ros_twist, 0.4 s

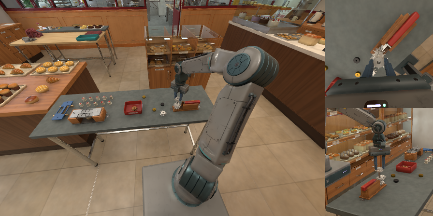R 546 -61 118, -1 0 -100, -74 -67 1, 30. Base. Camera 2 138 636, 66 -11 -74, -16 -99 0

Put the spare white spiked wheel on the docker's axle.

twist: {linear: {x: 0.000, y: 0.000, z: -0.080}, angular: {x: 0.00, y: 0.00, z: 0.00}}
gripper: {position: 0.001}
cmd_vel: {linear: {x: 0.000, y: 0.000}, angular: {z: 0.000}}
